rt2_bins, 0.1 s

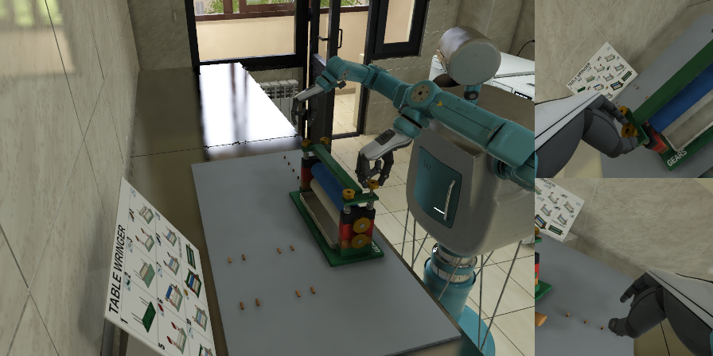R 447 -372 184, 18 21 -96, 97 -20 14, 21, tips 15 22 124, 15 72 126, 6 43 74. L 451 148 230, -2 1 -100, -100 0 2, 12, tips 15 -28 124, 16 -66 125, 7 -44 63. Base. Camera 889 865 713, -21 -84 -50, -97 25 -2

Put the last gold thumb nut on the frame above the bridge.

0 128 128 128 128 128 128 197 128 128 128 128 128 128 128 128 128 128 128 126 128 128 128 255 128 128 128 128 128 128 128 128 128 128 128 128
